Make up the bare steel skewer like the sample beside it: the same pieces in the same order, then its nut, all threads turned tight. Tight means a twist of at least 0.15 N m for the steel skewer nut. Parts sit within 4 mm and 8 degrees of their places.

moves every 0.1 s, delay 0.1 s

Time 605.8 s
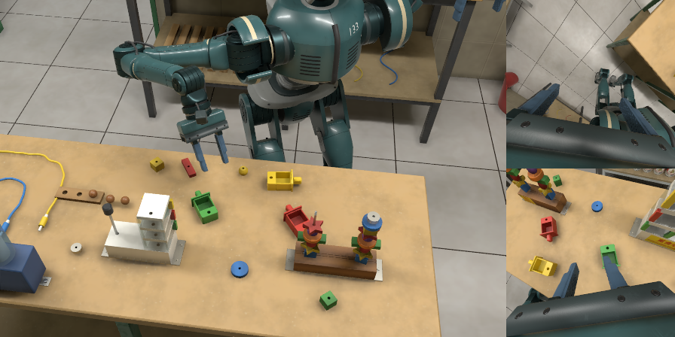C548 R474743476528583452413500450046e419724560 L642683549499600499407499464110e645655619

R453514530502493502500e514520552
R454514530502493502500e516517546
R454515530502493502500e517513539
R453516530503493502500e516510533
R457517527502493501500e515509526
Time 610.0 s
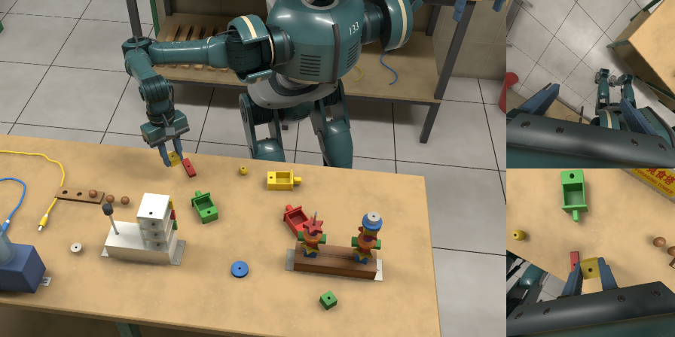C548 R454756488512598481416500445028e419726563 L642683549499600499407499464110e645655619

R545480469500511500500
R545481469500511500500
R545481469500512500500
R544481469499512499500
R545481469499511499500
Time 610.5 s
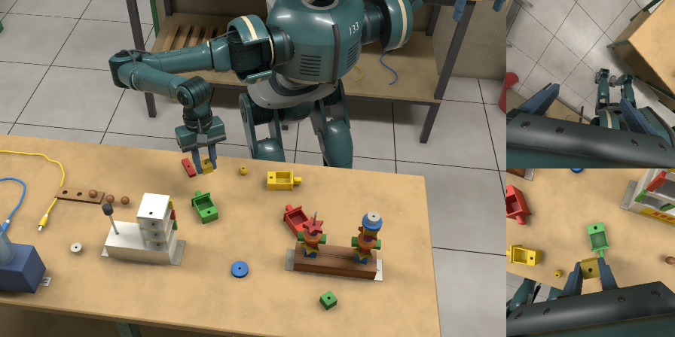C548 R477745472508598480407500463028e420715531 L642683549500600499407499464110e645655619

R544482469499511500500
R544482469500511500500
R544481469500511500500e533477449
R544481470500511500500e537474454
R545480469499511500500
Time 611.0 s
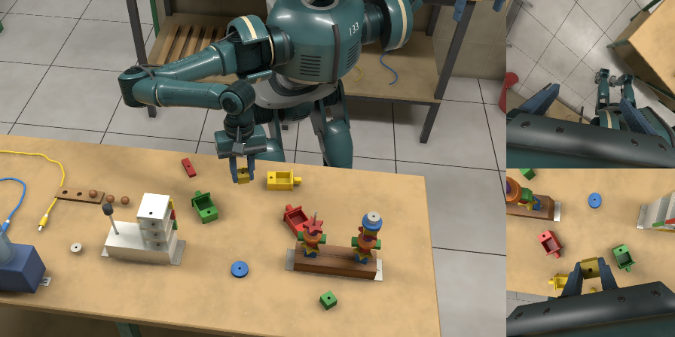C548 R500735456504598479402500482028e436704502 L642683549500600499407499464110e645655619

R545482470499511500500
R545482469499511500500
R544481469499511500500
R543482470499511499500
R541483470499510499500
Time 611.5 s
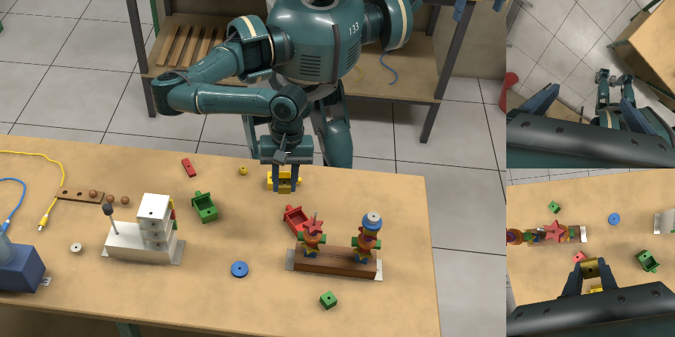C548 R523726440499598478400500503028e461695485 L642683549500600499407499464110e645655619

R537484470499509500500
R527488474499507500500
R516492481499505500500
R506496489
R501499496500501500500
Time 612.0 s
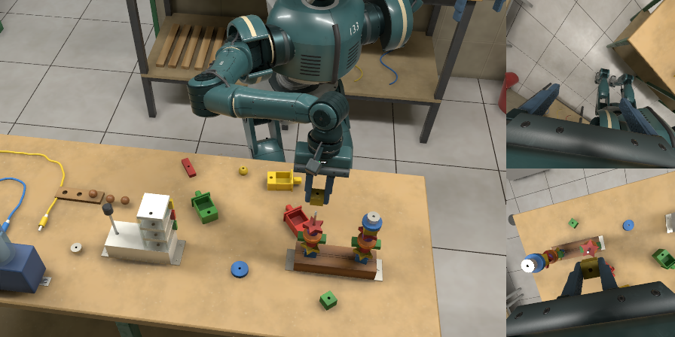C548 R535720429497597478401500514028e478690480 L642683549499600499407499464110e645655619

hold
hold
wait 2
R499500496502500500500
R498500491504500499500
R499501489505500499500
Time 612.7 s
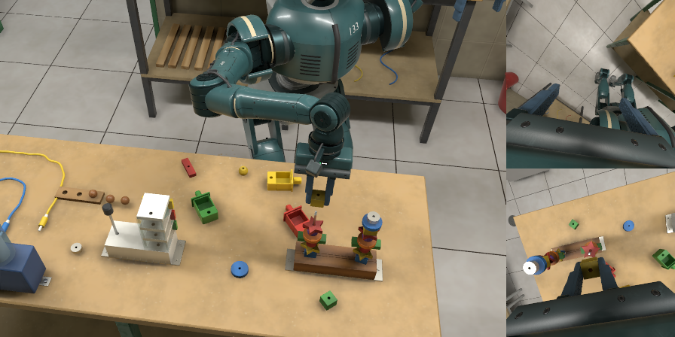C548 R535720428497598479401500514028e479690480 L642683549499600499407499464110e645655619

R499501490505500499500
R499501493
R499502496502500500500
R500503498
R500505500
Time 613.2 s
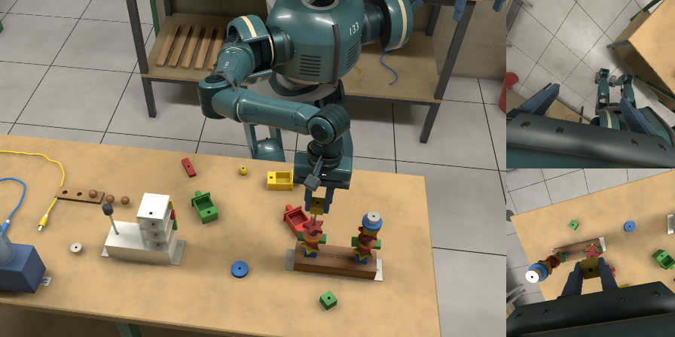C548 R534721424498599486401500514028e483691479 L642683549499600499407499464110e645655619

R500506500
R499507499
R499508498
R500510498499500500500
R500512500495500501500
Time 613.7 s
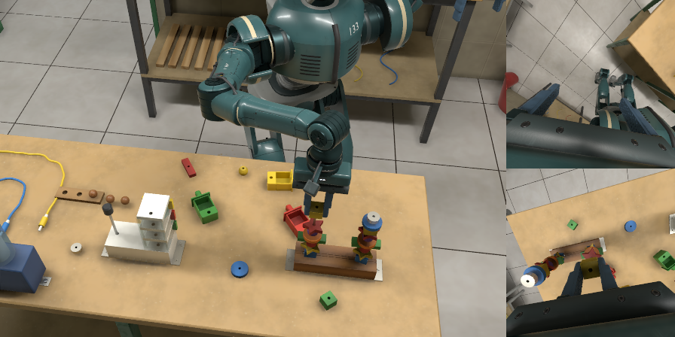C548 R534724423498599486401500514028e482693478 L642683549499600499407499464110e645655619

R500514502492500501500
R500517502494500500500e486504502
R500519501
R500513500
R500507500500500500518
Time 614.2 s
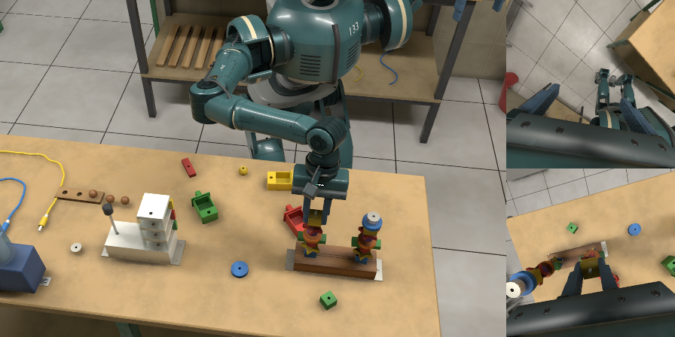C548 R534733424497598478401500514028e477695479 L642683549499600499407499464110e645655619

hold
hold
hold
hold
hold
R501494510
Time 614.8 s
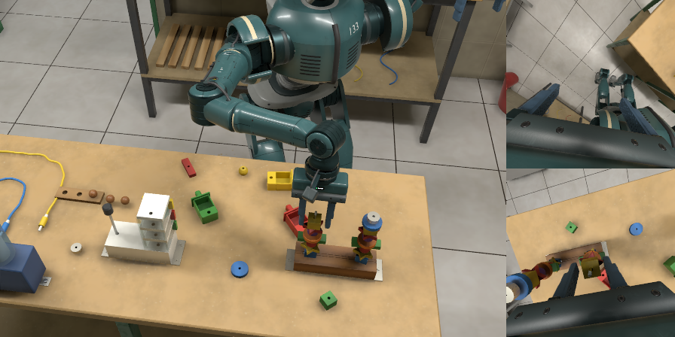C548 R534733424497598478401500514046e477695479 L642683549499600499407499464110e645655619

R502487522499500501514
R497482533496501501500
R488484537493502501500
R471498526491503501500
R457514511491504502500
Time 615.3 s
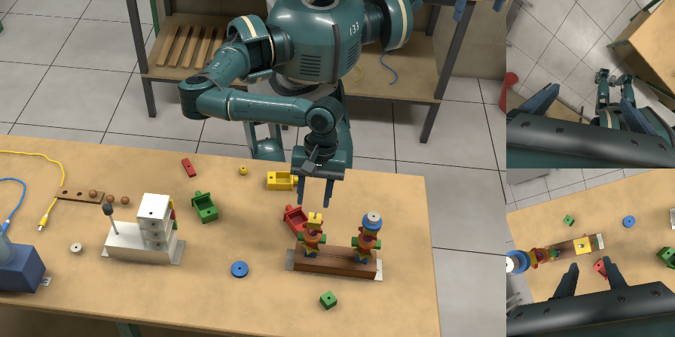C548 R531727437496596471401500516046e466693483 L642683549499600499407499464110e645655619

R452526496491505502500
R453532488490504502500
R458536482490504503500
R462538478490504503500
R467540475490504503500
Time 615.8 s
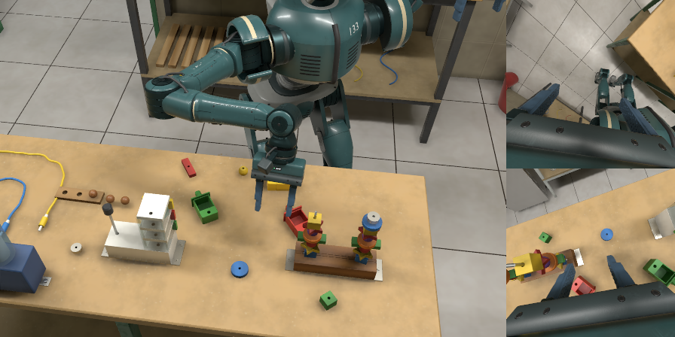C548 R508742433489589455403500524060e448704491 L642683549499600499407499464110e645655619

R470541475489504503500e487513509
R475541476490504503500
R480540479491503502500
R486533484493502502500
R492524490494502502500
